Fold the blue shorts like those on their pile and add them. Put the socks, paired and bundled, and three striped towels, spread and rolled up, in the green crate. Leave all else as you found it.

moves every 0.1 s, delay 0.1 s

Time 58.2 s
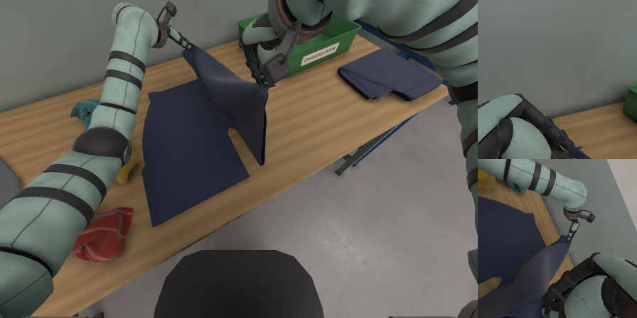C560 R508551320520597516438500578000t514535603i519545606m505542605e583536302 L456581404561571536551500414000t512475605i518462604m503462605e431576299 E500548

R479512485e481504506 L487507491
R480513486e480507506 L487508491
R481515486e481508505 L487509491
R482517487501499500500e482509504 L487510491
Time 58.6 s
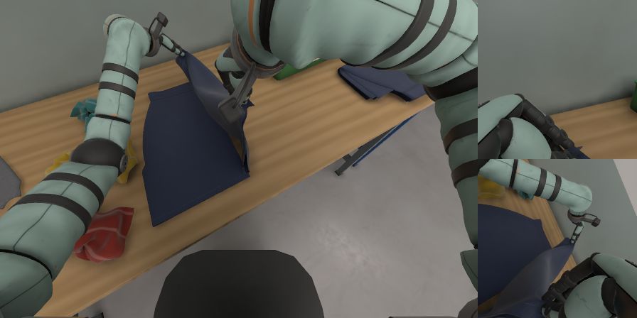C560 R499558314520597516438500578000t514535603i519545606m505542605e575536304 L450585401561571536551500414000t512475605i518462604m503462605e427581296 E500548

R483517487e483511504 L487510492500501500500
R483518487e483513504 L488510493
R483519488 L489510493
R484519488500499500500 L490510493
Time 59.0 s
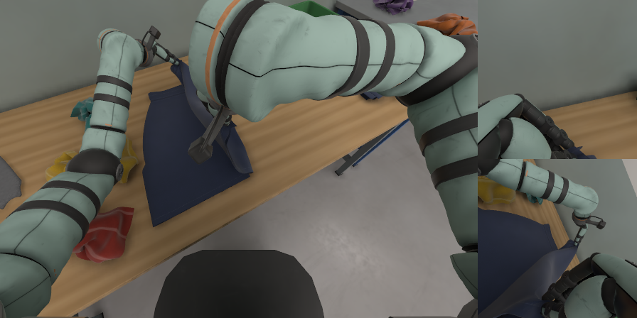C560 R491566309521596517437500578000t514535603i519545606m505542605e567539306 L444591398561571535550500414000t512475605i518462604m503462605e423586293 E500548

R484518488 L491510493
R484519488 L491508494
R484519488500499501500e483519500 L492508494
R485519488e482521499 L493508494
